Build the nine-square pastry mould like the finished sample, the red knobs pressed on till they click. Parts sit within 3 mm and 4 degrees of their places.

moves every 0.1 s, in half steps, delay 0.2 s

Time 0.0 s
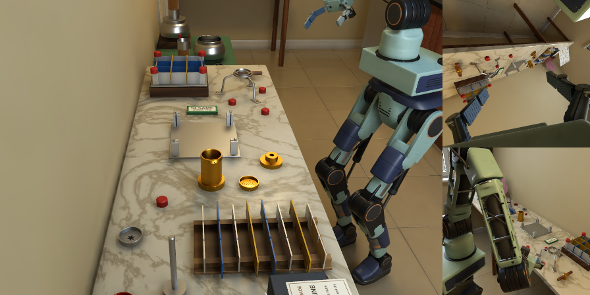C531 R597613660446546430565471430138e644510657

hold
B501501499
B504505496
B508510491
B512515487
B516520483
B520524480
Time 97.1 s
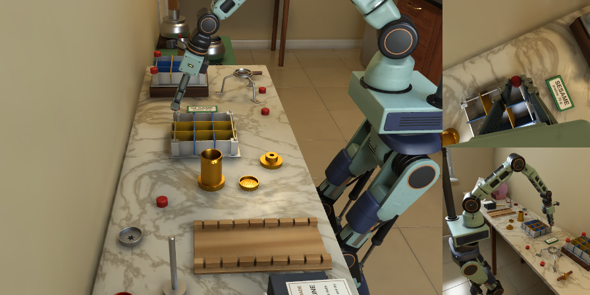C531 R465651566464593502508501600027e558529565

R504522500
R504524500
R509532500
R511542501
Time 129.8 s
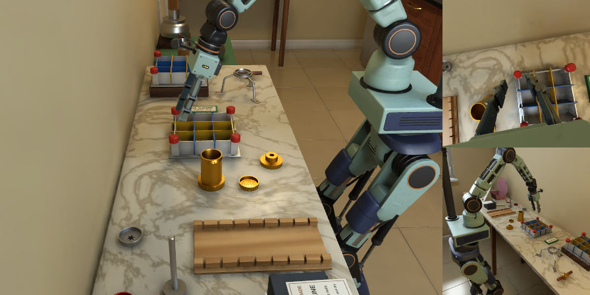C531 R478630521462592493482500598050e572514550

R573482504
R550488501
R524496500
hold
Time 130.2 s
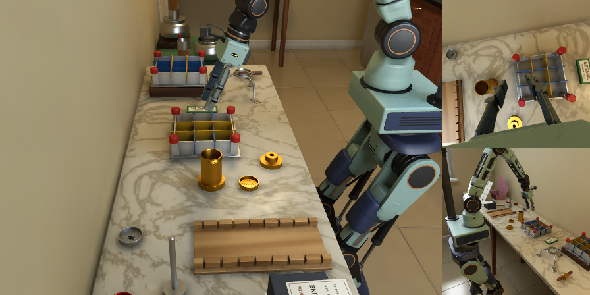C531 R494625522461592493482500598050e586506550

hold
hold
hold
hold
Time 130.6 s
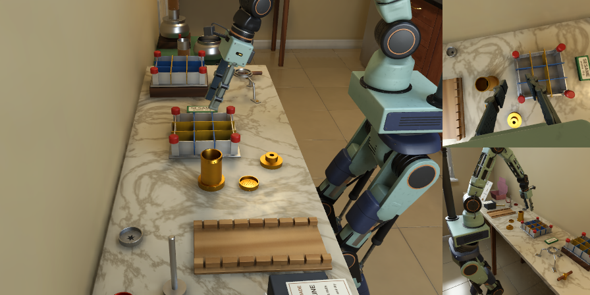C531 R495625522462592493482500598050e586506550

hold
hold
hold
hold
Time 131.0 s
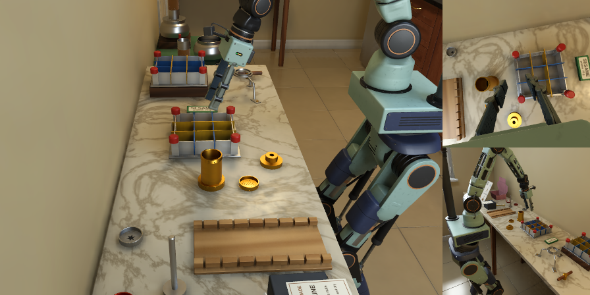C531 R495625522462592493482500598050e586506550

hold
hold
hold
hold
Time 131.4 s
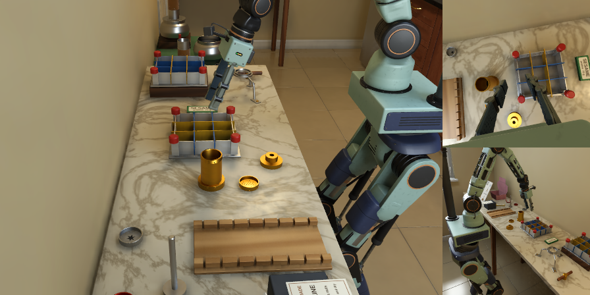C531 R495625522462592493482500598050e586506550

done
